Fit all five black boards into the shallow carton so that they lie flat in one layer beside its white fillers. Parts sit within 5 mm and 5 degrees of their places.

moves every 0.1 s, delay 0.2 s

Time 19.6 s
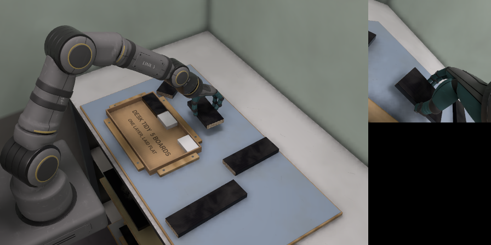C545 R513735502500600500588500547053t513506605i518572605m504573605e437644451

R480493474500532501500
R479496472500535500500
R478497471500536500500
R478498471500537500500e457512519
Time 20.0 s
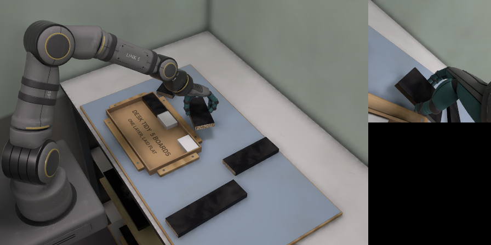C545 R508731496500600500597500523053t513506605i518572605m504573605e425642455

R478498471500537500500
R478499471500537499500
R477499471500537499500
R477499470500537500500
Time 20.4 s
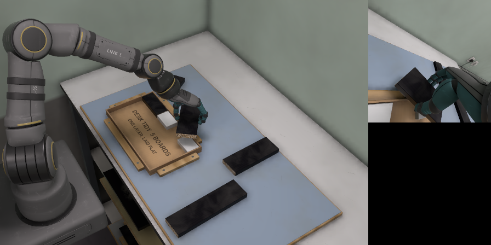C545 R500731486500600501598501482053t513506605i518572605m504573605e411645461

R477500470500537500500
R477501471500536500500
R478503472500534500500
R480506474500531500500
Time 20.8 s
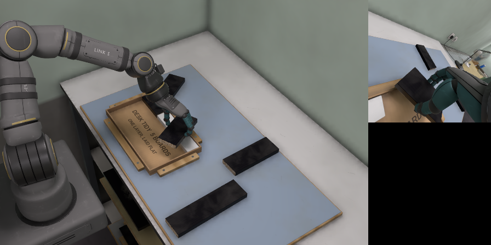C545 R492730477501600502582501443053t513506605i518572605m504573605e402649464

R483513477500523500500
R487519481499515500500
R491517488
hold
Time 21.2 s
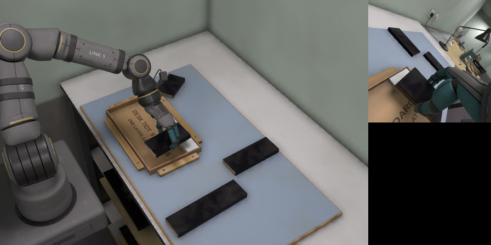C545 R485732469502600502558500418053t513506605i518572605m504573605e399653467

R499503497500501501500
hold
hold
hold
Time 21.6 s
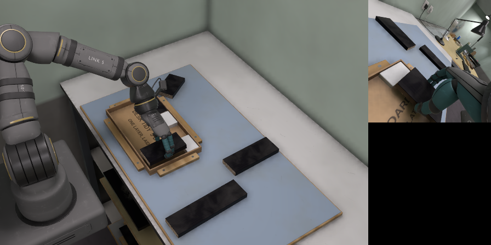C545 R483737466502600501552500415053t513506605i518572605m504573605e398654468

R501504500
R502508499
R502508498
R501505496
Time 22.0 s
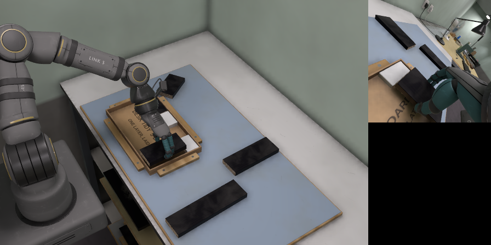C545 R483737466501600501552500415053t513506605i518572605m504573605e399654468

R501503497499500501500
R501503498498500503500
hold
hold
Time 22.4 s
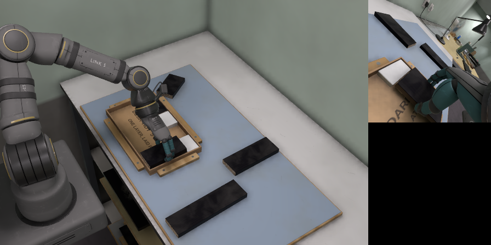C545 R483739465501600501552500415053t513506605i518572605m504573605e399655469

hold
hold
R501500500t500510500i500494500m500496500
Rt499500500i500499500m500499500
Rt500499500i500501500m500501500
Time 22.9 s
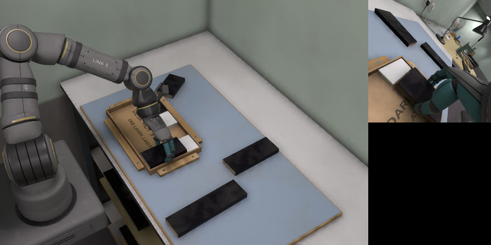C545 R483740465499600499552500415053t513506605i518572605m504573605e401656470

Rt500499500i500502500m500502500
R500500499t500499500i500503500m500503500
Rt500498500i500503500m500503500
Rt500495500i500506500m500505500
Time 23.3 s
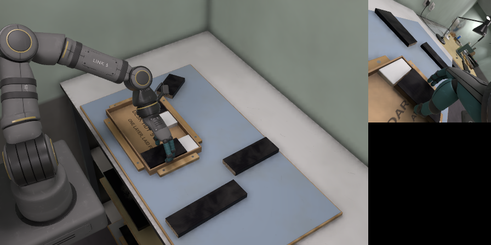C545 R483740465499600499552500415057t513504605i518574605m504574605e401656470

Rt500495500
Ri500503500m500503500
hold
R504493500
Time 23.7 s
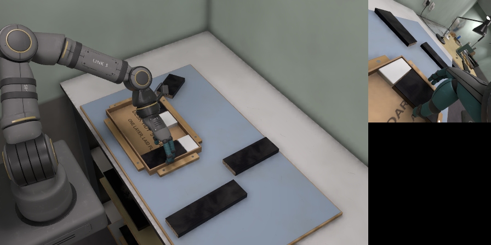C545 R483740465499600499552500415068t513499605i518580605m504579605e401656470

R508482500
R521475500
R538476500
R555483500
R567491500500499500500
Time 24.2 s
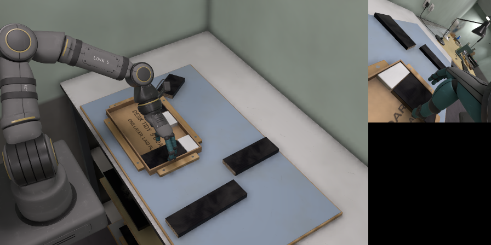C545 R485736465499600500552500415069t513498605i518580605m504580605e401654469

R572497500
R575499500501498499500
R575500500
R575501500
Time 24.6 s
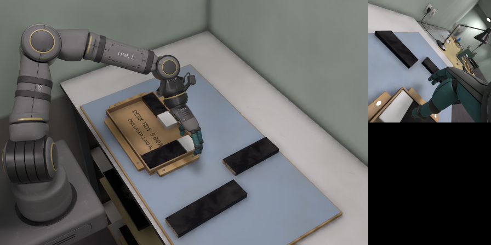C545 R505731465498600499552500415069t513498605i518580605m504580605e417657472

R572502500501498499500
R566505500
R553510500
R538517500
